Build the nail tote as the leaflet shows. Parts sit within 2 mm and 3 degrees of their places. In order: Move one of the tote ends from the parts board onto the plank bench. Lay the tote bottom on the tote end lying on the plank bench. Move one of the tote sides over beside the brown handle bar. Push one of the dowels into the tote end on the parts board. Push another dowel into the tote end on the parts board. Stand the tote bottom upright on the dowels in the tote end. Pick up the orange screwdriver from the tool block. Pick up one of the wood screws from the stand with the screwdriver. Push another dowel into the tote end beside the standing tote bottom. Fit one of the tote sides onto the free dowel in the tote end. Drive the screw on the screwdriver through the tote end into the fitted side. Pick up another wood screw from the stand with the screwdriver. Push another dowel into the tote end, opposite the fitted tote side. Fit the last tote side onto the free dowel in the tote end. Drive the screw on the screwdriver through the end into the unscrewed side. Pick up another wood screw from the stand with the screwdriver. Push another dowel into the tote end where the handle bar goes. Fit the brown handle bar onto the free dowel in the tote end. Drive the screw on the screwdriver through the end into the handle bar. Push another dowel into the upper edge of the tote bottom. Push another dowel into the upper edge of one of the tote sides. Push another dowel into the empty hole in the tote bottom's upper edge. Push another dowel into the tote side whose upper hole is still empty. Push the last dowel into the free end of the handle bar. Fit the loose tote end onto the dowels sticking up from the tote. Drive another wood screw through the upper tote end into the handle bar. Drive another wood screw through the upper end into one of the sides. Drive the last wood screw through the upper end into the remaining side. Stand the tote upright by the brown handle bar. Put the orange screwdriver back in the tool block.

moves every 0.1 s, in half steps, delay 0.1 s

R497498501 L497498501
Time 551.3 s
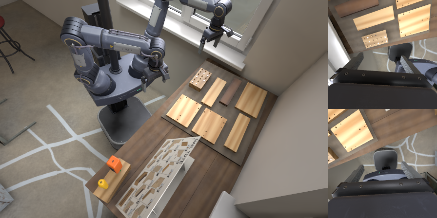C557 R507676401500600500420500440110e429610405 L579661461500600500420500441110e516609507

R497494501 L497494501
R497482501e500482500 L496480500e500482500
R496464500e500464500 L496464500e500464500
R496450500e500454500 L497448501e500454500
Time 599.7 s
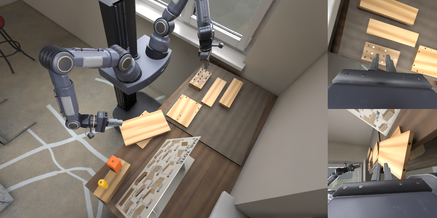C557 R463717366594529515476593471016e412626381 L591700468531594487463500407019e554592531

R445572527534512466500
R482570532530508471500
R511552528520506480500
R527530521
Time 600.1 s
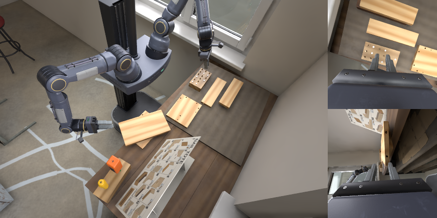C557 R451731370599505510496600495034e400651379 L591700468531594487463500407019e554592531

R526510510503502497500
R516498504
hold
hold
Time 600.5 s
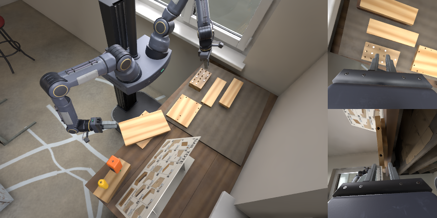C557 R455735372600499509501600501034e399658378 L591700468531594487463500407019e554592531

hold
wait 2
R503498503 L503500503
L504500506
R503500503
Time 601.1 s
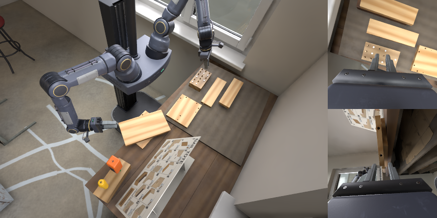C557 R456734373600499509501600501034e399657378 L591700468531594487463500407019e554592531

hold
hold
hold
R512496502
R524494505499498502500
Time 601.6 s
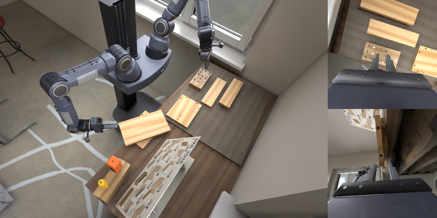C557 R456735373600499509501600500034e399657378 L591700468531594487463500407019e554592531

R541496505
R553498507
R557498508
R548498507
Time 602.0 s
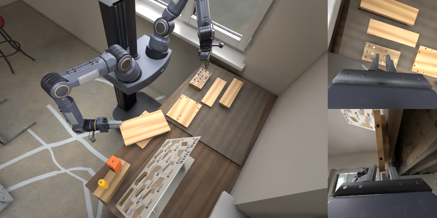C557 R464734373600500510500600500034e402656377 L591700468531594487463500407019e554592531

R537498505
R524500505
R512498502
hold
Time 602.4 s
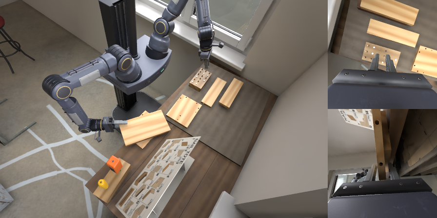C557 R472734374600500510500600500034e404657375 L591700468531594487463500407019e554592531

hold
R499498502500500500466
hold
hold
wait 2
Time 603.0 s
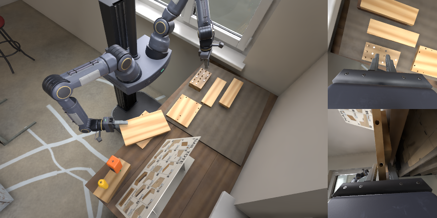C557 R472734374600500510500600500030e404656375 L591700468531594487463500407019e554592531

hold
hold
hold
R499492502 L492512493500504500500
R501480503 L483530483500508500500
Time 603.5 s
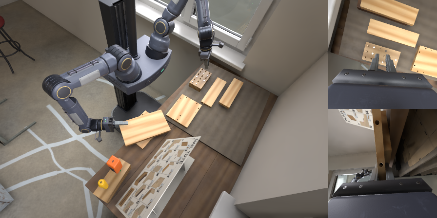C557 R472734374600500510500600500016e404657375 L591700468531594487463500407019e554592531

R509458503500496500500 L473552471500514500500
R520436503498492499500 L466568464500518500500
R537414505497484503500 L469572467500516500500
R548402509494478511500 L478566479498510499500
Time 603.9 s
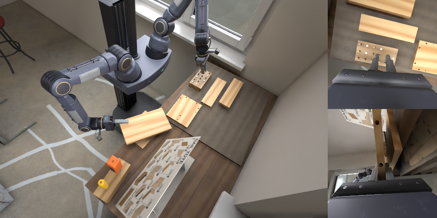C557 R474727374599502512497600500016e406648375 L587709463530594485455500411019e562596523

R556398515490476520500 L490548492498504499500
R561400519486476527500 L496530499
R564402522480476535500 L499514502
R564410522477476540500
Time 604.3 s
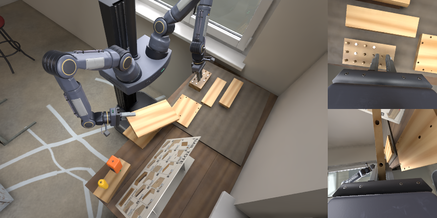C557 R485707376594519527482598492016e420621380 L584720459530594483451500413019e568600513

R569414521471478543500
R571416522467478543500
R573416523463480542500
R571418522460480539500
